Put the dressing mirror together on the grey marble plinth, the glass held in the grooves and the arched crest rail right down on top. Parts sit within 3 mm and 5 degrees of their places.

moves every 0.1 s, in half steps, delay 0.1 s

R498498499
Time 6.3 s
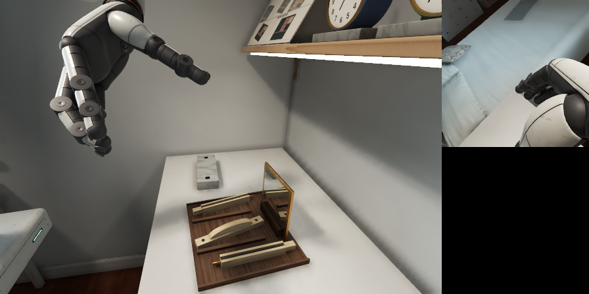C525 R476514319568559456432529433136t521485675i530648677m506649678r482650673l460647646e361472328

hold
Ri501500500m501500500r500485502l500497502
Ri503500500m502500500r501441491l502469509
Rm503500500r502416458l509424494
Ri503501500r503428424l511413455
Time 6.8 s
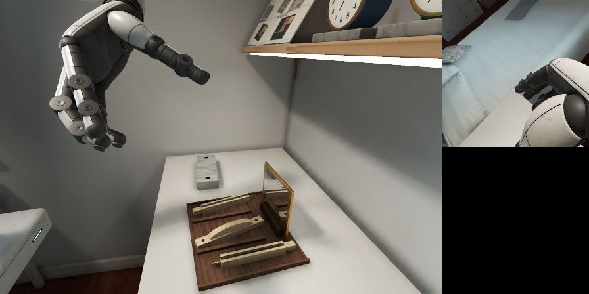C525 R476514319568559456432529433136t521485675i533648677m508649678r484575649l466591651e361472328

Rr501466432l506444432
Rr501493463l502483450
Rr501500491l501500480
Ri500499500r501500498l501501494
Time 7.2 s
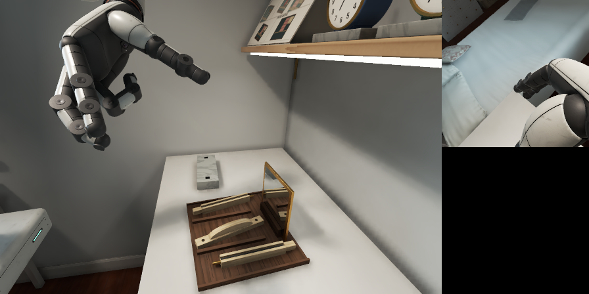C525 R476514319568559456432529433136t521484675i534648677m509649678r485557595l469554590e361472328

R498498503502498501500t500506502i500494501m500494500l501501495
R496492509505494503500t500511502i500489501m500488500r500500499
R492484526514486507500t500511501i500492499m500488500
R489474546523476513500t500511500i500496498m500488500
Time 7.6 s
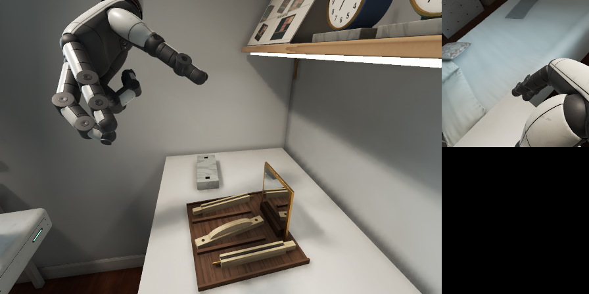C525 R475513324568565466436531430119t522496677i533634679m509637678r486557594l470555585e359472327

R484466561528468516500t500509499i500495498m500488500
R480462573531462518500t500511500i500490500m500488500
R480462578534458520500t500511500i500488500m500495500
R481462579536456519500t500511501i500494501m500495500r500500498l500500498
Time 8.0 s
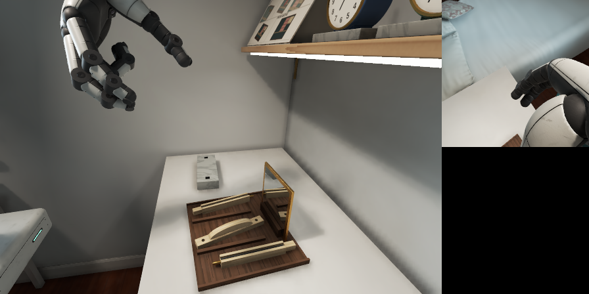C525 R472507340564577497449539423098t522507677i533625678m509626678r486557594l470555585e355471325

R484464578537456517500t500501500i500499500r500501500l500500499
R484464578535456516500t500502500i500498500m500498500
R484466578535454516500t500515499i500490499m500493499r500501498l501501498
R481468579535454516500t500500499i500499500m500499500r500500501l501500501
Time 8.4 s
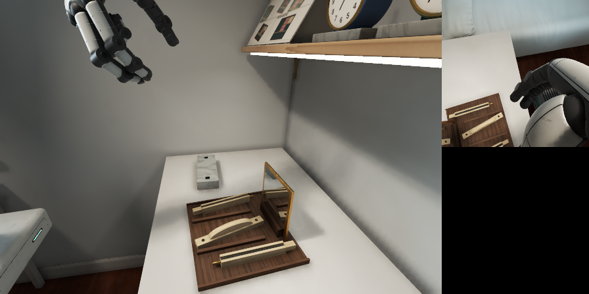C525 R466498362544580541472556422080t522518677i533618678m509620677r486558592l470556583e356471325

R484472571533458512500t500507500i500497500m500496500r500500499l501500500
R487474563529462510500t500491500i500505500m500503500r500499502l500499502
R491480547524470507500t500495500
R494488527515482503500
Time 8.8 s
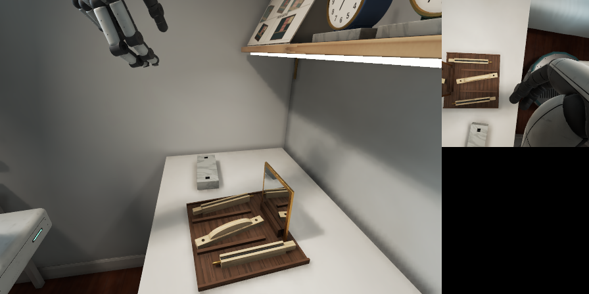C525 R463493376527573563485568428087t521513677i533621678m509621678r486557594l470555585e361472326

R495492511509490501500
hold
hold
R499500497
